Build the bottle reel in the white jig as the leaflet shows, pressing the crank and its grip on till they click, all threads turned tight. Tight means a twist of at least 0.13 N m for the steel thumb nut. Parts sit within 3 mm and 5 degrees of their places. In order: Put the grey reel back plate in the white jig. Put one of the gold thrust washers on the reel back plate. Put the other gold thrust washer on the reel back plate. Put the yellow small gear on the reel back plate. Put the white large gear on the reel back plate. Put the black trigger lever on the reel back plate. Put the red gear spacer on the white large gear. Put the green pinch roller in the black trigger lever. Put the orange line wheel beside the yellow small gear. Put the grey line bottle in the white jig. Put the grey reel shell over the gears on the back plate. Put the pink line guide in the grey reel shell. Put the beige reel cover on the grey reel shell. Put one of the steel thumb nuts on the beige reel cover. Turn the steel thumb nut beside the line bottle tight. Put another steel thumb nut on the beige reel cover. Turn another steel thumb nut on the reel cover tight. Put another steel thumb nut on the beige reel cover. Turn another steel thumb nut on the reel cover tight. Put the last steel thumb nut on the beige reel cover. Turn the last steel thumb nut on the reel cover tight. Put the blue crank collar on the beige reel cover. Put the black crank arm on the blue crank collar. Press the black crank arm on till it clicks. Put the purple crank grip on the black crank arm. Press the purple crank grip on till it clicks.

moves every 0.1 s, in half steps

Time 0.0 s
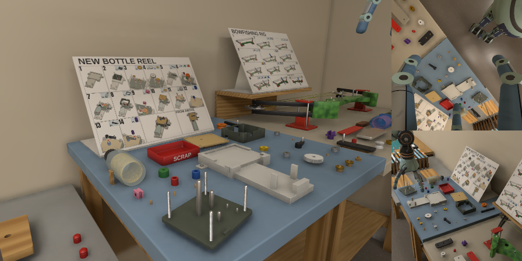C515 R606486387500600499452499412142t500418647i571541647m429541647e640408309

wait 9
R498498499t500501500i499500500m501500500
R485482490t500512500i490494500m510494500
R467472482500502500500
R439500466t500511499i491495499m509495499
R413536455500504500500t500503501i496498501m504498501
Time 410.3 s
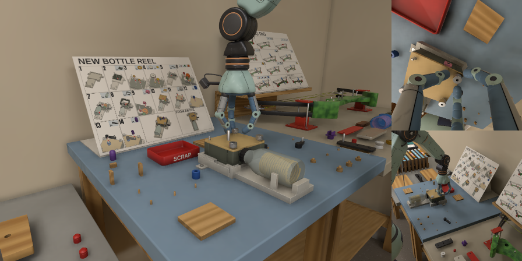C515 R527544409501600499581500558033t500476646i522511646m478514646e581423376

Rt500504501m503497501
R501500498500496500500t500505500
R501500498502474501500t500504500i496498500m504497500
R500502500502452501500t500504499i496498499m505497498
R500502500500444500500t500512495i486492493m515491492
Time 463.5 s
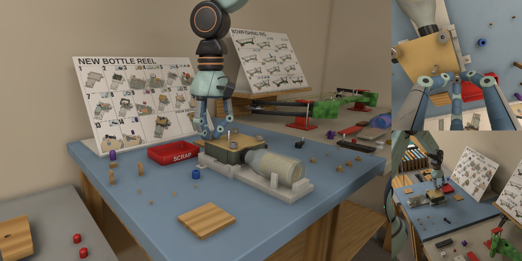C515 R509544395500600500403500522013t500485647i513508646m488507647e566419373

R498498499498608499500
R501498498499608502500
R500500500499610502500
R498500499500608500500
R498500499500608500500
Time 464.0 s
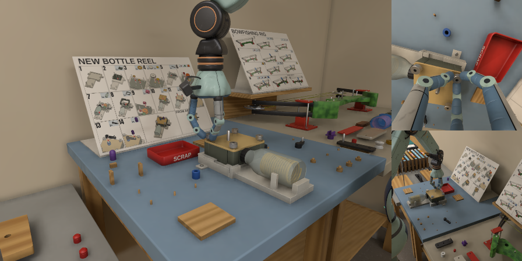C515 R509544395501600500469500595013t500486647i513508647m488507646e566419373

R498498499500610500500
R500498500499612502500
R500500500499610502500
R500500500500610500500
R499500502498610499500
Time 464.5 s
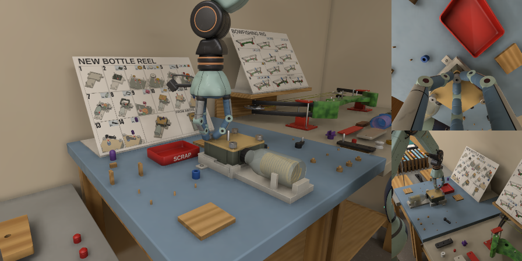C515 R509544395500600500567500574013t500486647i513507647m488507646e566419373

R500498500500608500500
R500498500500610500500
R500500500500610500500
R500500500500602500500
R500500500500564500500
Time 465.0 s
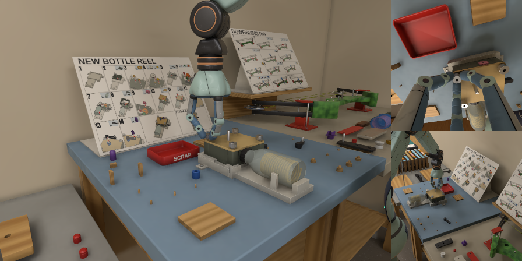C515 R509544395500600500599500486013t500485647i514507647m488507646e566419373

R500500500500522500500
Ri495496497m504496498
hold
Rt500504498i496497497m503497498
Rt500501499i498499499m501499499
R502498501500492500500t500499500i501501500m499501500
R502498501500452500500t500497500i503502500m497502500
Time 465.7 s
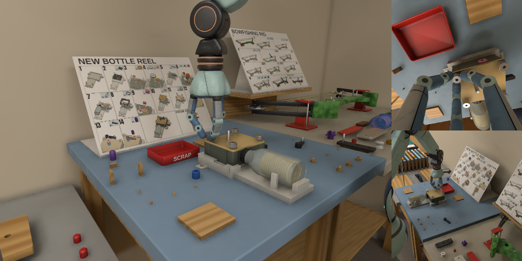C515 R509544395500600500600500490015t500484647i514508647m487507647e566419373

R500500500500412500500
R500500500500394500500i502501500
R500500500500390500500t500499500i500500501
R500500500500390500500i499500500
R500500500500388500500
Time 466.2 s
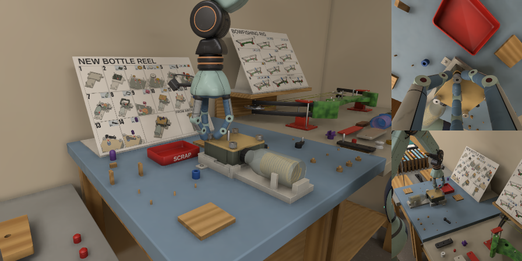C515 R509544395500600499561500579020t500482647i516509647m485508646e566419373

R500500500500388500500
R502500501500390500500
R502500501500390500500
R500500500500390500500
R500500500500388500500
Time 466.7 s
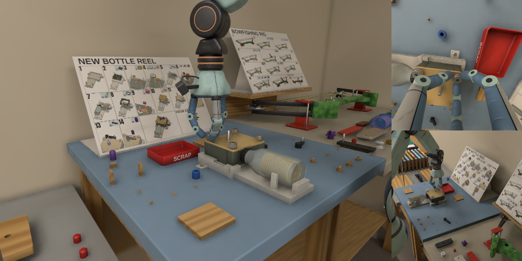C515 R510544395501600499462501592019t500482647i516509646m485508646e566419373

R500500500500388500500
R500500500500388500500
R500500500500390500500
R500500500500390500500
R500500500500390500500
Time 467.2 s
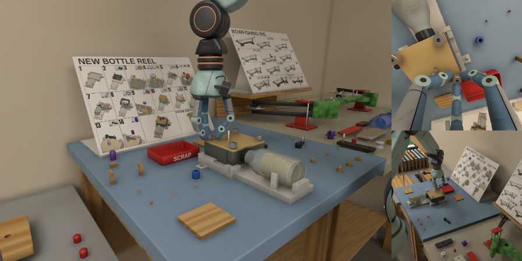C515 R510544395501600499401501512020t500482647i516509646m485509646e566419373

R500500500502390501500
R500500500502390501500
R498500499500388500500
R498500499500388500500
R500500500500390500500
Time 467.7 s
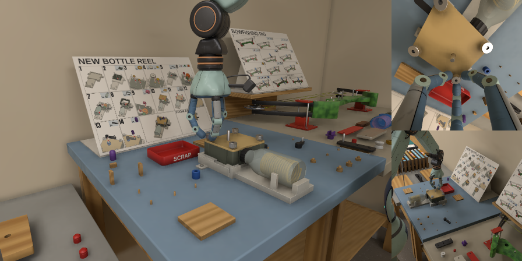C515 R509544395500600499441500420020t500482647i516509646m485509646e566419373

R502500501500390500500
R500500500500390500500
R500500500500390500500
R500500500502390501500
R500500500502390501500
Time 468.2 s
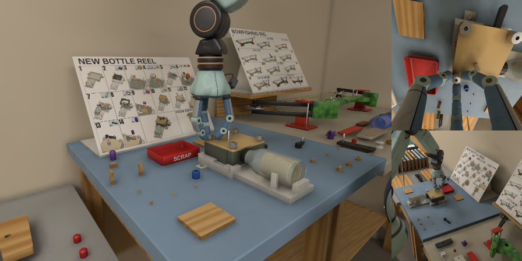C515 R509544395500600500540499408019t500482647i514509646m485509646e566419373

R500500500500388500500
R500500500500398500500
R500500500500438500500
R500500500500478500500
hold
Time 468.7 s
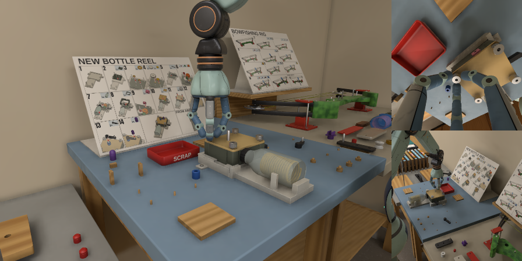C515 R509544395501600499585499448019t500482647i515509646m485509646e566419373

hold
Rt500506499i496498500m504498500
R500500500500502500500
R500500500500508500500t500505500i496498500m504498500
R500502500500520500500t500501500i500499500m501500500
R501502498500556500500t500504498i495497497m504497497
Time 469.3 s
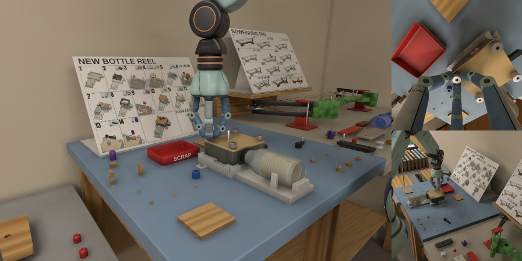C515 R509544395501600499581499441014t500485647i513508647m487508647e566419373

R501502498500592500500t500505497i494496496m505496496
R500500500500608500500t500506497i493497497m505495497
R500500500500608500500i494497498
R500498500500608500500
R500498500498610499500
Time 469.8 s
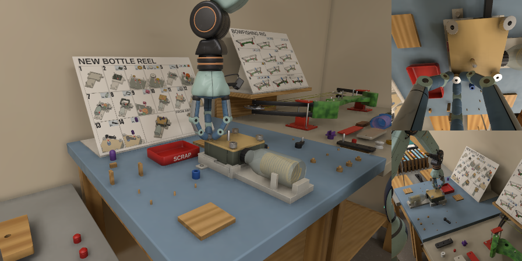C515 R509544395500600500498500400013t500485647i512507647m488508646e566419373

R500500500498610499500
R500500500500610500500
R500500500500610500500
R502500501500610500500
R502500501500610500500
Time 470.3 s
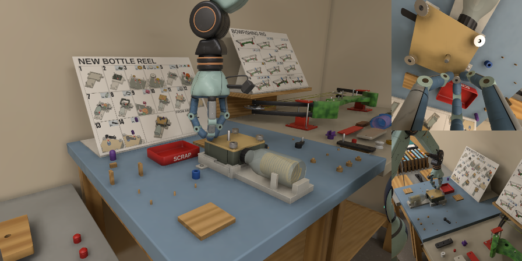C515 R509544395500600500412500452013t500485647i512508647m488508646e566419373

R500500500500608500500
R500500500498610499500
R501500498498612499500
R501500498500612500500i495496497m504494498
R501500498500608500500
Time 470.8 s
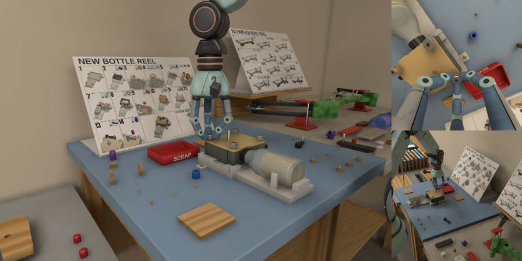C515 R509544395501600499409501542013t500485647i512508647m488508646e566419373

R500500500500608500500
R500500500500610500500
R501498498500610500500
R501498498500610500500
R500500500500610500500
